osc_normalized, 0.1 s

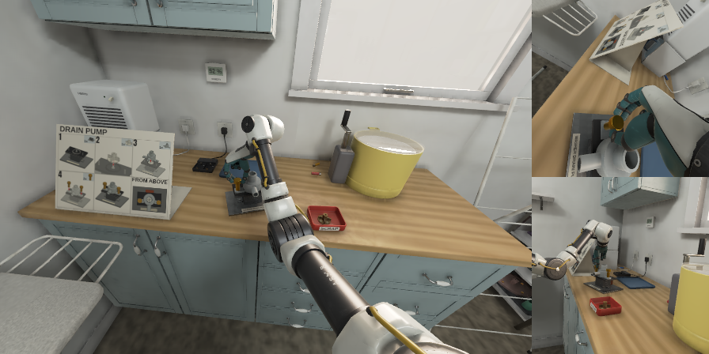R 637 -274 122, 0 -1 -100, 69 72 -1, 23, tips 15 26 124, 23 66 125, 6 64 125, -10 40 66, -22 39 60. Base. Head -32 28. Camera 121 -53 504, 69 -46 -55, -53 -85 5

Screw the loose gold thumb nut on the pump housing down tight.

[-0.002, 0.001, -0.003, -0.006, 0.000, 0.027, 0.51, 0.003, 0.017, 0.001, 0.000, 0.028, 0.001, 0.000, 0.000, 0.000, 0.000, 0.000, 0.000, 0.000, 0.000, 0.000, 0.000, 0.000, 0.000, 0.000, 0.000]
